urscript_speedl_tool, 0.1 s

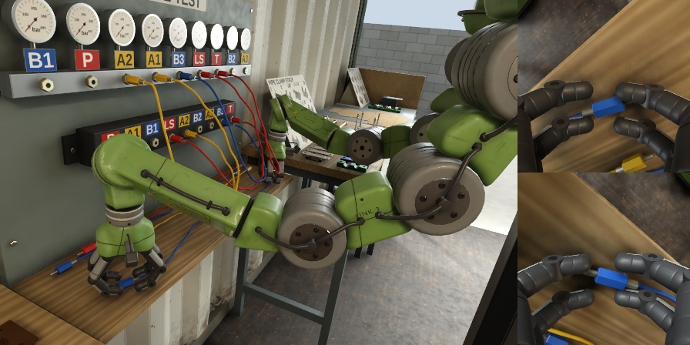R 77 450 1097, -7 100 -2, 25 0 -97, 18, tips 19 -17 130, 18 17 131, -18 17 130, -18 -17 131. L -198 449 524, -2 100 7, -91 1 -41, 18, tips 18 17 131, 18 -17 131, -18 -17 131, -18 17 130. Base. Camera 452, 4 36 93, 100 -10 0

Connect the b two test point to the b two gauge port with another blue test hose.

speedl(in_tool([-0.011, 0.000, -0.063, 0.10, -0.10, 0.30]), a=5) # right
rq_move(186) # right
set_thumb([0.000, -0.030, 0.000]) # right
set_index([0.000, 0.028, 0.000]) # right
set_middle([0.000, 0.028, 0.000]) # right
set_ring([0.000, -0.028, 0.000]) # right
speedl(in_tool([-0.007, 0.001, -0.064, -0.10, -0.11, -0.30]), a=5) # left
rq_move(186) # left
set_thumb([0.000, 0.030, 0.000]) # left
set_index([0.000, -0.028, 0.000]) # left
set_middle([0.000, -0.032, 0.000]) # left
set_ring([0.000, 0.028, -0.004]) # left
set_base([0.000, 0.000, 0.00])
